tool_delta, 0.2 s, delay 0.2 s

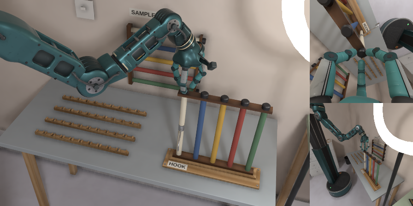R 115 681 900, 0 100 0, -97 0 -24, 26, tips 0 -21 152, 18 10 153, -18 10 152. Base. Camera 1759, 1 64 76, 100 -2 0

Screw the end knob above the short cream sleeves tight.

R499500504500500500496t500503500i497499500m502499500 B500500500
